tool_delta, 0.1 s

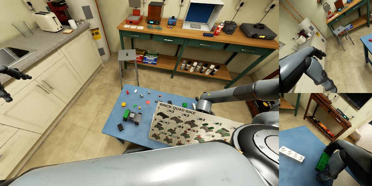R 487 696 258, 0 100 1, 99 0 -12, 75, tips 17 1 124, 28 92 124, 6 93 124, -13 41 67. L -516 306 248, 0 100 1, 12 1 -99, 96, tips 17 13 122, 29 -106 123, 6 -107 125, -18 -107 121. Base. Head -7 55. Camera 719, 0 82 58, 100 0 0

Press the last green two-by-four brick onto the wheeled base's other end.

R500500501500500500501t500500500i500500500m500500500r500500500 L500500500
